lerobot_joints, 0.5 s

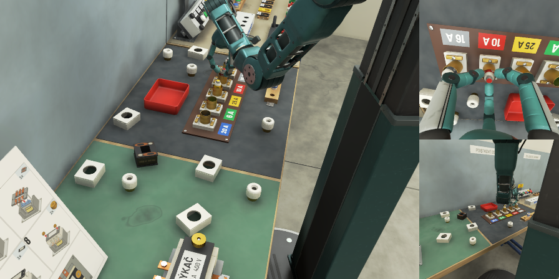R joints 66 25 89 -37 -95 -122, 204 -442 67, 0 0 -100, 69 72 0, 23, tips 0 -20 152, 18 10 152, -17 10 151. Torso joints 667. Base. Camera 423 771 749, -12 -77 -62, -99 10 8
{"j1.pos": 66.2, "j2.pos": 24.9, "j3.pos": 89.0, "j4.pos": -36.6, "j5.pos": -95.2, "j6.pos": -122.2, "grip.pos": 16, "thumb_x.pos": 0.0, "thumb_y.pos": -19.8, "thumb_z.pos": 151.6, "index_x.pos": 17.5, "index_y.pos": 10.1, "index_z.pos": 151.9, "middle_x.pos": -17.1, "middle_y.pos": 9.9, "middle_z.pos": 151.5, "t1.pos": 666.6, "forward.pos": 0.0, "left.pos": 0.0, "turn_left.pos": 0.0}

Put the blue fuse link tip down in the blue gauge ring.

{"j1.pos": 70.7, "j2.pos": 23.8, "j3.pos": 100.3, "j4.pos": -35.3, "j5.pos": -100.5, "j6.pos": -132.1, "grip.pos": 22, "thumb_x.pos": 0.0, "thumb_y.pos": -24.4, "thumb_z.pos": 152.5, "index_x.pos": 21.4, "index_y.pos": 12.2, "index_z.pos": 152.9, "middle_x.pos": -21.2, "middle_y.pos": 12.5, "middle_z.pos": 152.5, "t1.pos": 666.6, "forward.pos": 0.0, "left.pos": 0.0, "turn_left.pos": 0.0}
